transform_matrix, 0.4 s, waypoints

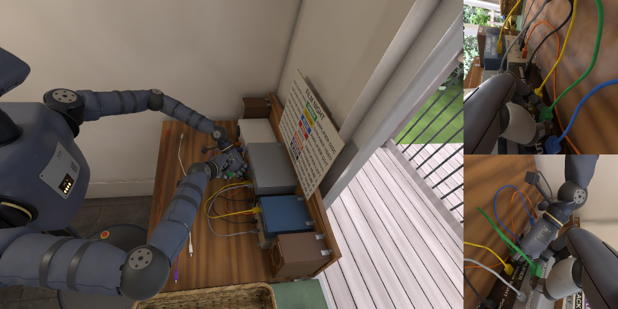R 611 94 163, 64 4 -76, -2 100 3, 7, tips 13 31 124, 15 60 126, 7 45 63, -10 43 56, -22 42 51. L 698 178 42, 63 -3 -78, 0 100 -3, 7, tips 15 -32 124, 17 -61 126, 7 -45 63, -10 -43 56, -22 -42 51. Base. Camera 501 -439 870, 14 66 -74, 99 -12 9
right matrix: -0.765 -0.018 0.644 0.611 0.008 0.999 0.038 0.094 -0.644 0.034 -0.764 0.163; gripper: 0.007; thumb: 0.013 0.031 0.124; index: 0.015 0.060 0.126; middle: 0.007 0.045 0.063; ring: -0.010 0.043 0.056; little: -0.022 0.042 0.051
left matrix: -0.778 -0.001 0.629 0.698 -0.022 0.999 -0.026 0.178 -0.628 -0.034 -0.777 0.042; gripper: 0.007; thumb: 0.015 -0.032 0.124; index: 0.017 -0.061 0.126; middle: 0.007 -0.045 0.063; ring: -0.010 -0.043 0.056; little: -0.022 -0.042 0.051
base: 0.000 0.000 0.000

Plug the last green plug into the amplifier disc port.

right matrix: -0.766 -0.018 0.643 0.612 0.008 0.999 0.038 0.094 -0.643 0.034 -0.765 0.162; gripper: 0.000; thumb: 0.015 0.044 0.120; index: 0.017 0.048 0.121; ring: -0.010 0.043 0.055
left matrix: -0.776 -0.003 0.630 0.701 -0.023 0.999 -0.024 0.179 -0.630 -0.033 -0.776 0.041; gripper: 0.000; thumb: 0.018 -0.064 0.110; index: 0.022 -0.029 0.110; ring: -0.010 -0.044 0.055
